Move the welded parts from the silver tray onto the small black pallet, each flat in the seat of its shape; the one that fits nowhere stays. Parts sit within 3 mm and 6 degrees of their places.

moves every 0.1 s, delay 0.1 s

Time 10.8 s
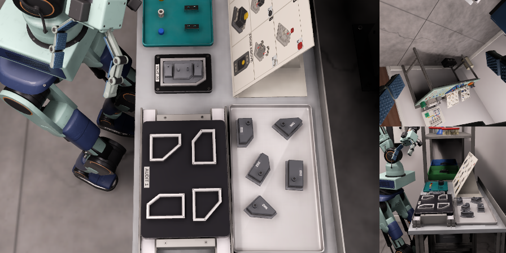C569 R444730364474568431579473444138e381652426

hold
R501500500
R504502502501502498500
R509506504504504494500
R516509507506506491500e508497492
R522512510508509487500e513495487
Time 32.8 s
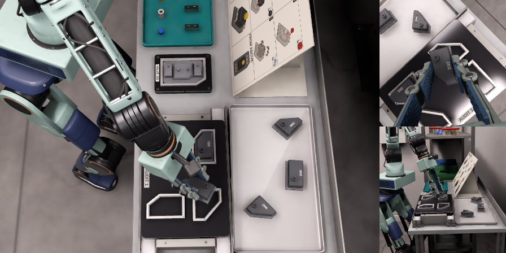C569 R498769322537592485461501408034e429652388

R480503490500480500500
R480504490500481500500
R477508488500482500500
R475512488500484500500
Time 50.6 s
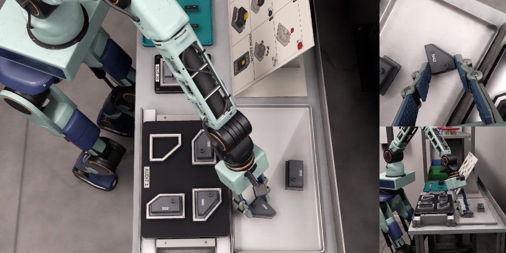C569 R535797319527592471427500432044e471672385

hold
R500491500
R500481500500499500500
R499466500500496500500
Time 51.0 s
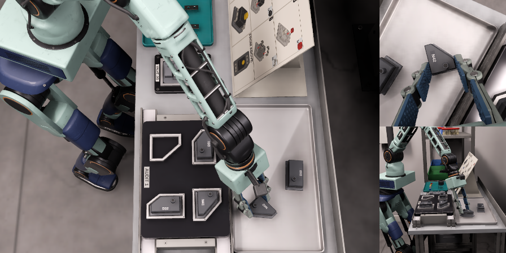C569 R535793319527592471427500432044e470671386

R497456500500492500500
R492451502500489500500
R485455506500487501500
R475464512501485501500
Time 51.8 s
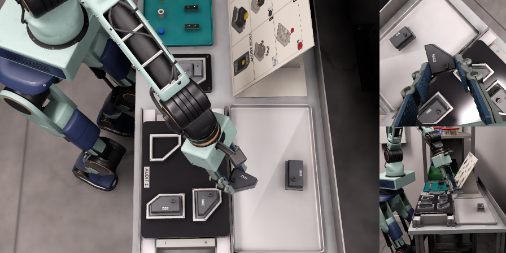C569 R515766329536592482458499409044e439652394

R455502523501484501500
R455502524501484501500
R454503525501484501500
R455505524501485501500
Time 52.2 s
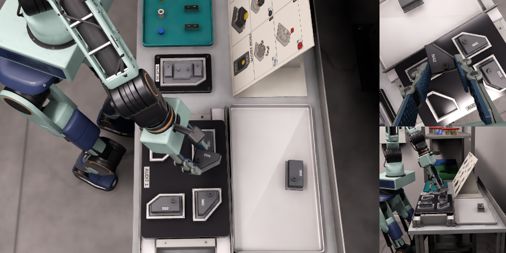C569 R495766340539592492480499402044e427648401

R457508523501485501500
R462516521501487501500
R469524517500490501500
R482524509500495500500
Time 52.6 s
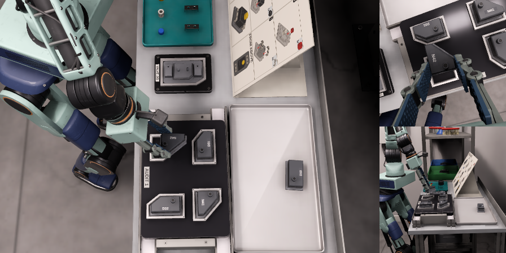C569 R479772349539592499499499400044e423646405

R493519504
R499510501
R500503500500500501500
R500500500
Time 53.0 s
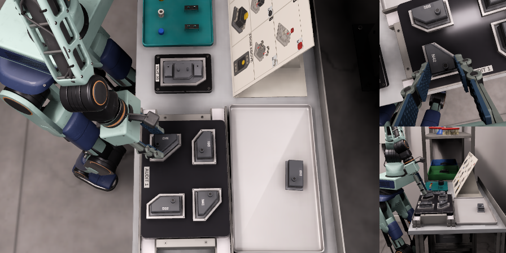C569 R478778350539592500501500400044e423647401

hold
R500501500
R500502501
R500503501
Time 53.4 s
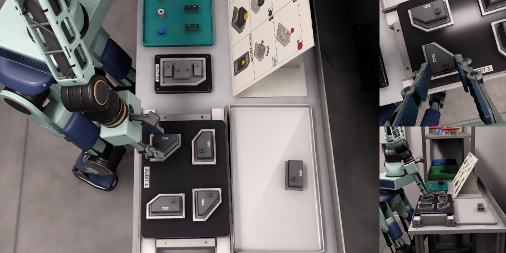C569 R478778350539592500501500400044e423647401

R500504501
R499505502
R499505501
R500504500
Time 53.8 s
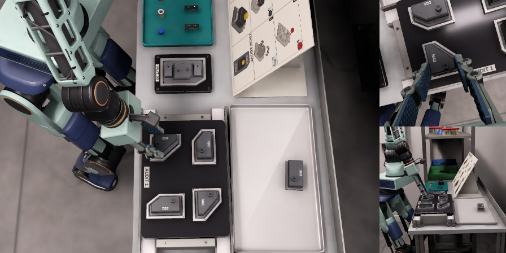C569 R477780351539592500501500400044e424648400

R500504500
R500504500
R500504500
R500505500
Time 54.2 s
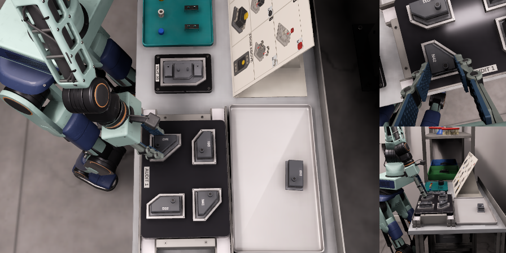C569 R478782351539592500501500400044e424648398

hold
hold
R500500500500500500500
hold
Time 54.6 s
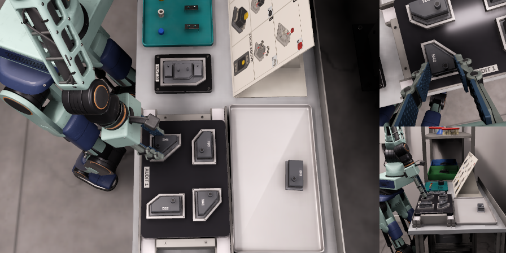C569 R478782351540592501501500400044e424648397

hold
hold
R500500500500500500512
hold
hold
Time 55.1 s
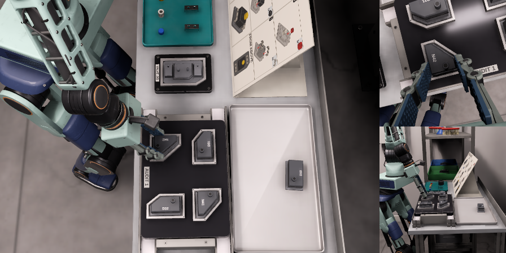C569 R478782351540592501501500400053e424648397

hold
hold
R498495500
R494488500
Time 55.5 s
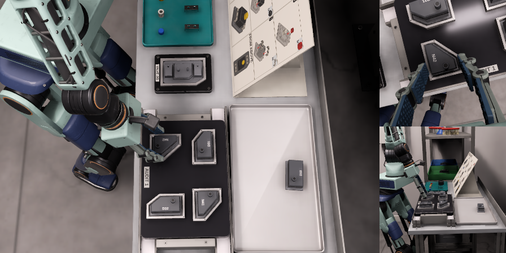C569 R477781351540592500501500400056e423648398

R489476500
R484464499
R482458499
R482460500500500501500
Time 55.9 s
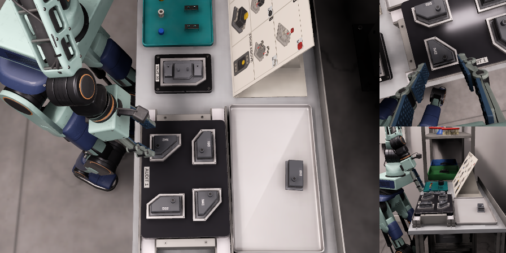C569 R471767351540592500500500400056e421645413

R486469500
R491480500
R496491500
R499497499
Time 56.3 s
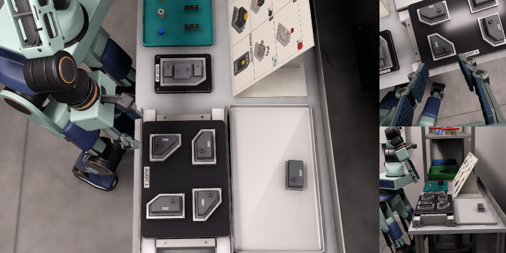C569 R467758351539592500500500400056e420644421

hold
R500500500
hold
hold
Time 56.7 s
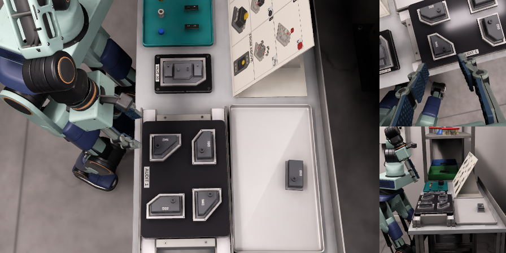C569 R467757351539592500500500400056e420644421

hold
hold
hold
hold
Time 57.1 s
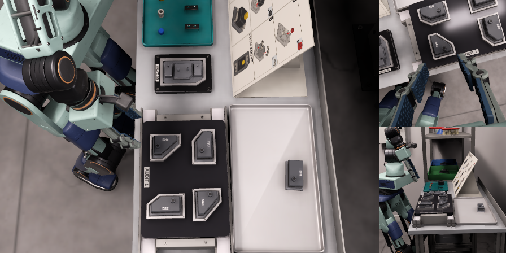C569 R467757351539592500500500400056e420644421

hold
hold
hold
hold
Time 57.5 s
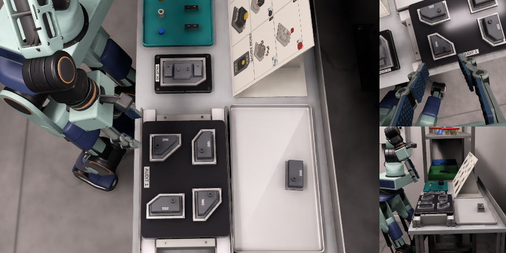C569 R467757351539592500500500400056e420644421

done
